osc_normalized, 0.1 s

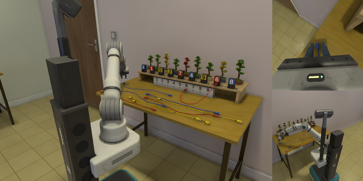R 556 601 69, 37 43 -82, 75 -66 0, 26. Base. Camera -370 -766 568, 57 74 -36, 78 -63 -4

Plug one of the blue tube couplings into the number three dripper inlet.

[0.000, 0.000, -0.026, 0.000, 0.000, 0.000, 0.52, 0.000, 0.000, 0.000]
